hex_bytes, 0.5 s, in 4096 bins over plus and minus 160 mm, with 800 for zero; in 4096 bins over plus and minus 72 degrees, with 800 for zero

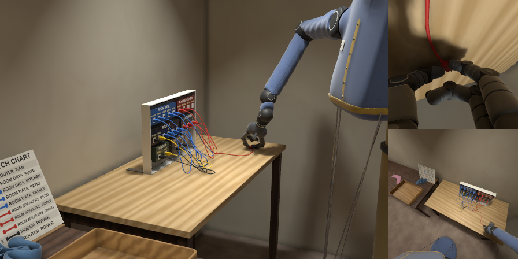R 312 728 2670, -27 77 57, -88 -43 17, 0, tips 0 -28 167, 15 -1 171, -15 -25 119. Base. Camera 1573, 0 23 97, 100 0 0

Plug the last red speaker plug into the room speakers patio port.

800800800800800800FFF8008667B3800800800800800800800800800
